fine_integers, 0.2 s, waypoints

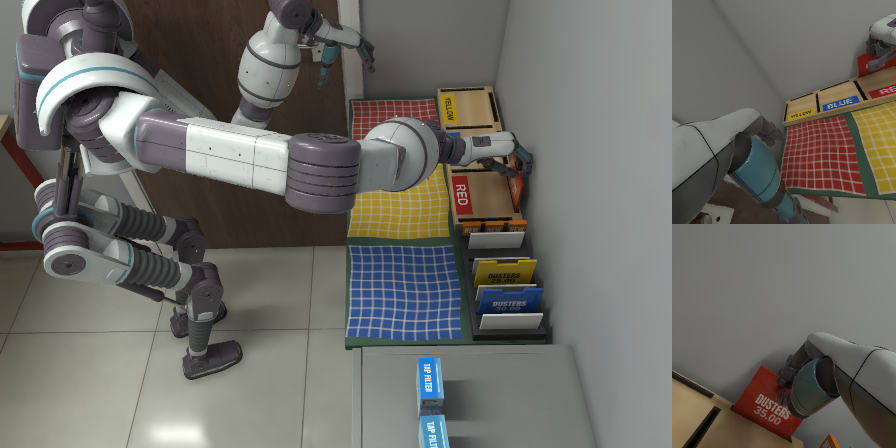R 898 -454 107, 50 -25 -83, 74 -36 56, 1, tips 21 51 151, 33 73 157, 5 73 156. L 653 -27 203, 0 0 -100, -100 0 0, 119, tips 21 14 152, 30 -130 154, 6 -130 154. Base. Camera 192 -1179 1125, 20 59 -78, 91 -41 -8
89797,-45387,10731,22094,13798,4244,111,2097,5116,15077,3301,7281,15664,531,7251,15646,65261,-2734,20332,-22217,22208,-17,11900,2141,1357,15192,2991,-12963,15359,580,-13016,15447,0,0,0

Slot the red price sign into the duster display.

90033,-45555,10227,22088,13832,4218,231,2192,5009,15079,3336,7265,15559,560,7296,15579,65429,-2805,20222,-22221,22213,8,11900,2141,1357,15192,2991,-12963,15359,580,-13016,15447,0,-2,-1
